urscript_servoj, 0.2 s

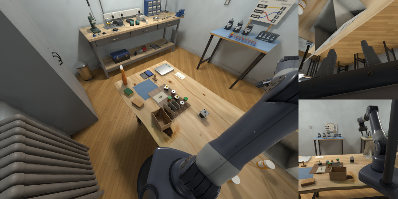R joints 32 44 52 -26 69 -138, 540 -405 371, 1 -49 -87, 92 34 -18, 53. Torso joints 572. Base. Camera 13 173 810, 58 17 -79, 28 -96 0
servoj([0.5569, 0.7630, 0.9111, -0.4516, 1.2068, -2.4172])
rq_move(131)
set_torso([0.572])
set_base([0.000, 0.000, 0.0000])

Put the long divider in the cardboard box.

servoj([0.4978, 0.7002, 1.0447, -0.4200, 1.1947, -2.2416])
rq_move(171)
set_base([0.000, 0.000, 0.0005])
